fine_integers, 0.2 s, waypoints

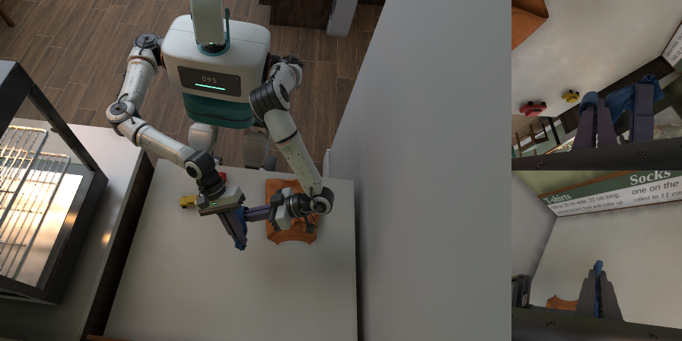R 592 206 881, 44 50 -75, 17 -86 -48, 6. L 517 187 866, 17 -84 -51, 93 -3 36, 4. Base. Camera 888 299 1829, -49 -9 -87, -21 98 1
59213,20555,88118,-25251,-611,-6503,587,51696,18734,86588,16953,13340,-5587,386,0,0,0

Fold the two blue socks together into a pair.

58671,20449,86435,-25231,-722,-5760,323,51505,18677,86184,16952,13283,-5590,0,-9,12,-3
